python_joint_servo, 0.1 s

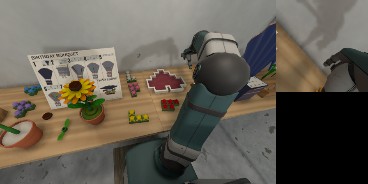R joints 32 13 90 36 -28, 557 -316 116, -6 -30 -95, 99 -17 0, 72, tips 15 -12 123, 15 105 124, 6 43 74. Torso joints 318. Base. Head -12 49. Camera 17 157 507, 65 -13 -75, -20 -98 0
arm.servo_j([0.561, 0.225, 1.577, 0.635, -0.495])
arm.gripper.move(0.072)
arm.move_thumb(0.015, -0.012, 0.123)
arm.move_index(0.015, 0.105, 0.124)
arm.move_middle(0.006, 0.043, 0.074)
torso.move(0.318)
base.move(0.000, 0.000, 0.000)
head.move(-0.201, 0.849)

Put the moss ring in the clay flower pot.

arm.servo_j([0.600, 0.285, 1.550, 0.536, -0.666])
